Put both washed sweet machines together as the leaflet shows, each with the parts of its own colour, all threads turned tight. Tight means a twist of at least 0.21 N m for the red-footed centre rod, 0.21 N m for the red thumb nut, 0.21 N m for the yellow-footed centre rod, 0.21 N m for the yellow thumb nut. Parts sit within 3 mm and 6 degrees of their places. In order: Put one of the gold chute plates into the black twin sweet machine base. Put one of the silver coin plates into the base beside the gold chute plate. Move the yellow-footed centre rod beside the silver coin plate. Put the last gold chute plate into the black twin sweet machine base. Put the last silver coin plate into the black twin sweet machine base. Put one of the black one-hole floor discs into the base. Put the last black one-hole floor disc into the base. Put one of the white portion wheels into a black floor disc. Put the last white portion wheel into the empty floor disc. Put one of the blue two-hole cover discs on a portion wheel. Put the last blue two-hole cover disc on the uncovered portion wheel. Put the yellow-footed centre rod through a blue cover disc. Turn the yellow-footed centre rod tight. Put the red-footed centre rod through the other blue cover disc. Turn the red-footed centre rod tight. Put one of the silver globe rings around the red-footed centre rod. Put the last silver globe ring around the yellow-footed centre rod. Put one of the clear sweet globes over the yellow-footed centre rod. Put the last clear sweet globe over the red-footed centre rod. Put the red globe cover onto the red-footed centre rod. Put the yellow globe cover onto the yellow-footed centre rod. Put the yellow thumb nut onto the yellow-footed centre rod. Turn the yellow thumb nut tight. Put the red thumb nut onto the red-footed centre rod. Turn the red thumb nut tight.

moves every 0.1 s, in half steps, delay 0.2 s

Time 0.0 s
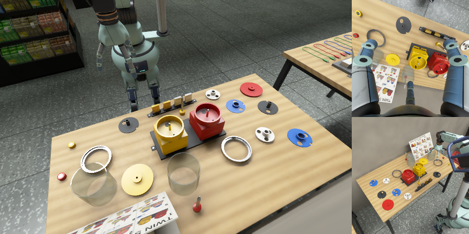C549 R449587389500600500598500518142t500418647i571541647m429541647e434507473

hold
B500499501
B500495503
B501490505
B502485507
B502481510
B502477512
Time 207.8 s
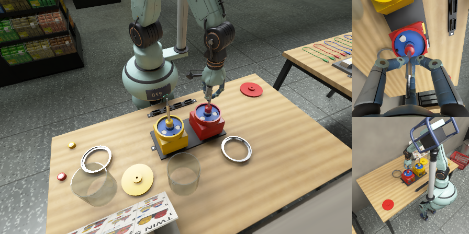C549 R533624383500600499553500585004t500487645i507503643m493507644e487500425

R496498499500616500500
R496498499502618499500m525477474
R494498500502618499500
R494498500500616500500
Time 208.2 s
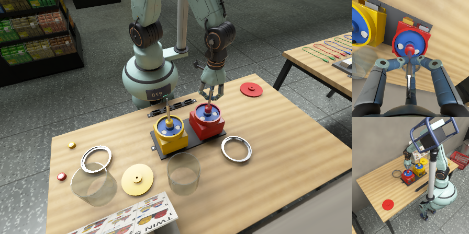C549 R533624383500600499597500524004t500488645i507504643m493508644e487500425

R494498502500618500500
R492498502500618500500
R492498502502618499500t500524484m525475474
R493498504502618499500
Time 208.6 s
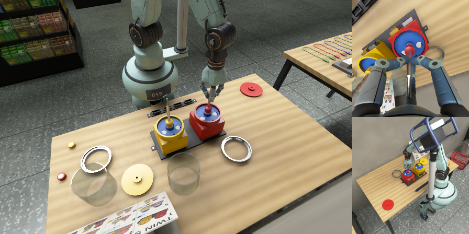C549 R534624382500600499572499431004t500488645i507504643m493508644e487500425

R493498504500616500500
R493498506500618500500i472486476m524475474
R494498508502618499500
R494498508502616499500
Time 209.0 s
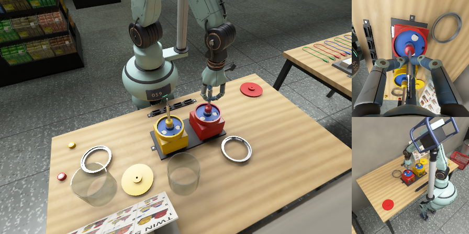C549 R533624382500600499502499400004t500488645i508504643m493507644e487500425

R494498508500618500500
R496498507500616500500
R498498509500618500500t500525483m523474474
R498498509502618499500
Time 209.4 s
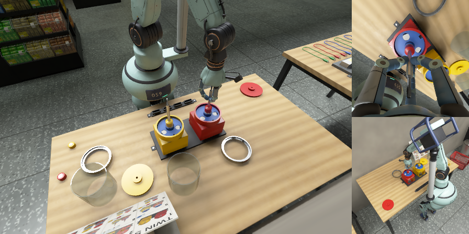C549 R533624382501600499417500444004t500488645i508504643m493507644e487500425

R498498507502614499500
R500498506500594500500
R502498506500570500500
R502498506500540500500
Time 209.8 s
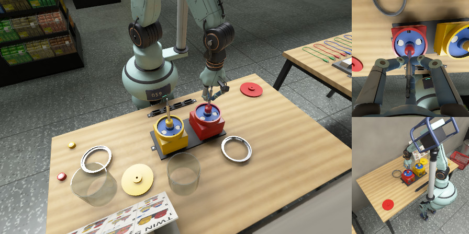C549 R532624382501600499403501526004t500487645i507503643m492506644e487500425

Ri472488476m523474474
hold
hold
R501498504500496500500t500514492i484493490m514487488
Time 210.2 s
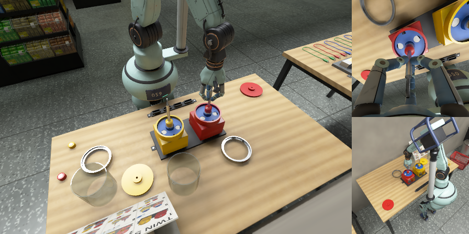C549 R532624382501600499413501549004t500487645i507503643m492506644e487500425

R501498504500490500500t500501500i500500501m501500500
R504498505500468500500t500498500i502501500m498501500
R503500503501444502500t500497500i503502500m496502500
R501500502501418502500t500493500i506504500m491504501
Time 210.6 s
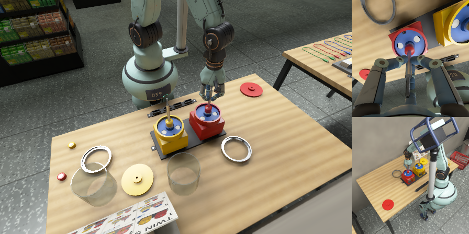C549 R532624382501600499410501544007t500485646i509504644m492507645e487500425

R501500502500396500500t500492500i508506501m491504501
R500500500500390500500t500495501i510506502m493503502
R500500500500388500500i506504502m496501501
R500500500500388500500i502501502m497501501
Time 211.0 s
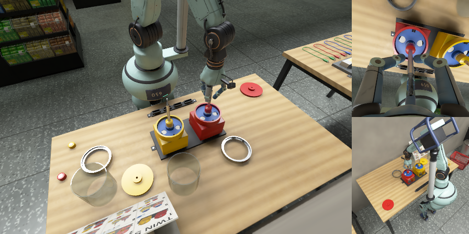C549 R533624383500600499400500490021t500479646i515508644m485510645e487500425

R500500500500388500500i500500501
R500500500500388500500
R500500500500388500500
R499500498500388500500
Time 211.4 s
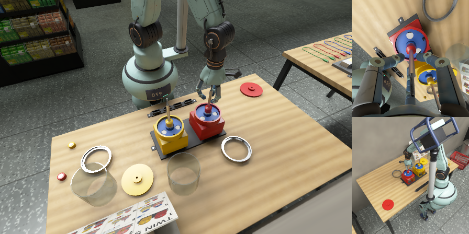C549 R533624383500600499450499413030t500477646i520512647m481511646e487500425

R499500498500388500500
R500500500501388502500
R500500500501388502500
R500500500500386500500
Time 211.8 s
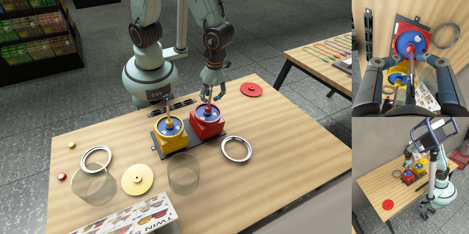C549 R532624383501600499532499405030t500477646i520512647m480512646e487500425

R500500500500390500500
R500500500500390500500
R500502500500388500500t500505500i495497500m504498500
R500500500500388500500
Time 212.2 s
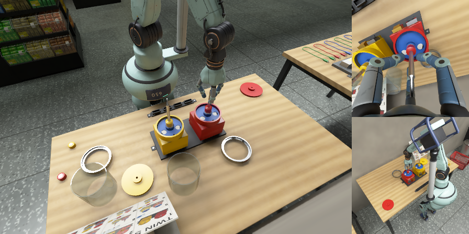C549 R532624383500600499592499461030t500477646i520512647m480512646e487500425

R500500500500386500500m504497500
R500500500498388501500t500503499i495497498m504497499
R501500502498388501500t500508496i489494494m510494495
R501500502500388500500t500500501i500501500m500500501
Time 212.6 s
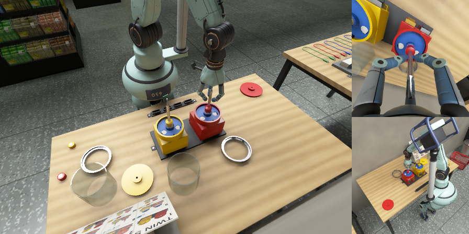C549 R532624383501600500594500534021t500482646i516509647m484510646e487500425

R500500500501388502500t500502501i499500501m498501501
R500500500500388500500t500496502i501501503
R500500500500390500500i499499501
R500500500500410500500i497498500
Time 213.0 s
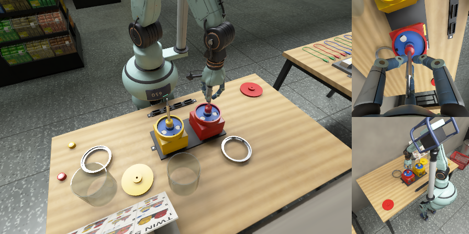C549 R533624383500600499526500596014t500485646i512507646m486508646e487500425

R500500500500436500500t500507497i494496496m507496496
R500500500500490500500t500519491i481489487m521488487
R500500500500542500500t500504500i502501501m503499501
R500500500500580500500t500502499i498498499m499500501
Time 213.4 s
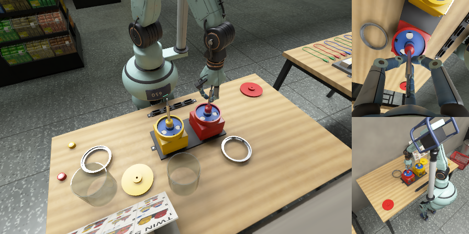C549 R533624383500600500471500596013t500484646i509506646m486508646e487500425

R500500500500604500500t500513493i484490489m512491492
R498500501500614500500t500524484i471484475m526483477
R500500500500614500500t500526482i469483472m529481473
R500498500500614500500t500525483i470484473m528480474
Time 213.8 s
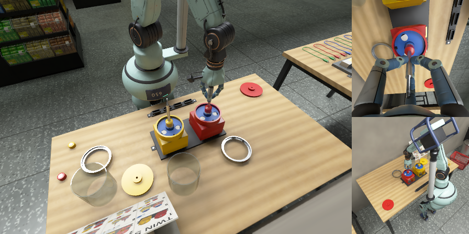C549 R533624383500600500523500597007t500487646i508504645m490507645e487500425

R499498498500614500500t500524484i471485474m526479475
R499498498500614500500i470487474m524477475
R498498499500614500500t500523485
R498498499500614500500
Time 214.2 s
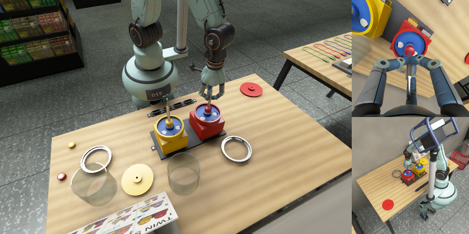C549 R533624383500600499593500536004t500489644i507502644m494510643e487500425

R496498499500616500500m523475475
R496498499500616500500i469488473
R494498500500614500500m523474474
R492498500500614500500
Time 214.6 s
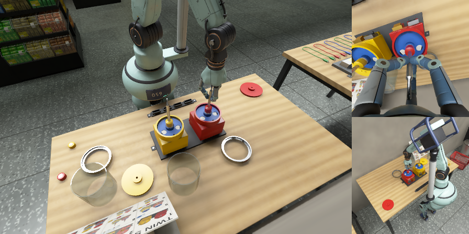C549 R533624383500600499588500452004t500489644i507502644m494510643e488500425

R492498500500614500500i468488473m522473474
R492498502500614500500
R490498503500614500500
R491498505502614499500t501522485i468489473m522472474
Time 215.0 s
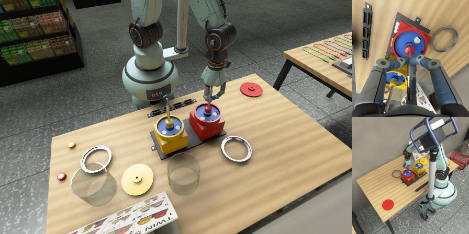C549 R534624382500600499521499402004t500489644i507502644m494510643e488500425

R491498507502616499500
R491498507500616500500t501522485i467490473m521471473
R492498509500610500500
R495498510500592500500
